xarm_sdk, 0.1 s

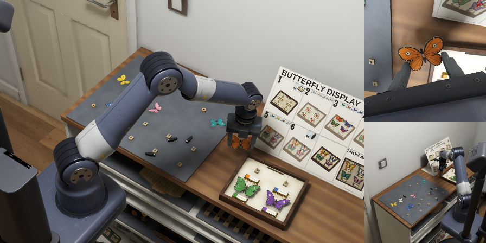R 519 -307 86, 2 1 -100, 44 -90 0, 65. Base. Camera -619 -777 1443, 59 37 -72, 55 -83 3
arm.set_servo_cartesian([518.6, -306.9, 85.6, -179.9, -1.2, 26.4])
arm.set_gripper_position(500)
base.move(0.0, 0.0, 0.0)

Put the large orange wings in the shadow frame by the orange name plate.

arm.set_servo_cartesian([499.9, -350.3, 82.5, -179.9, -1.1, 11.2])
arm.set_gripper_position(481)
